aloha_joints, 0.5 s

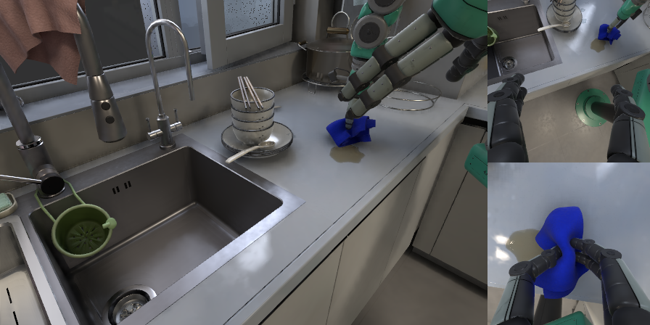R joints 23 4 -4 33 10 11 87, 420 -381 877, 4 -6 -100, -45 -89 4, 10, tips 0 -16 145, 12 10 146, -12 13 144. L joints -16 0 17 25 -4 20 35, 512 40 1116, 16 -55 -82, -92 -37 7, 126, tips 0 75 145, 12 -74 147, -12 -74 147. Camera 691 376 1225, 3 -85 -53, -100 -2 -3
[-0.275, 0.006, 0.304, 0.442, -0.073, 0.351, 0.603, 1.00, 0.000, 0.075, 0.145, 0.012, -0.074, 0.147, -0.012, -0.074, 0.147, 0.408, 0.065, -0.070, 0.578, 0.170, 0.193, 1.521, 0.08, 0.000, -0.016, 0.145, 0.012, 0.010, 0.146, -0.012, 0.013, 0.144]

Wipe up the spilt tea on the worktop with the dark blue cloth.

[-0.275, 0.006, 0.302, 0.442, -0.073, 0.351, 0.603, 1.00, 0.000, 0.075, 0.145, 0.012, -0.074, 0.147, -0.012, -0.074, 0.147, 0.431, 0.072, -0.031, 0.605, 0.133, 0.153, 1.450, 0.00, 0.000, 0.003, 0.135, 0.012, -0.007, 0.138, -0.012, 0.003, 0.140]
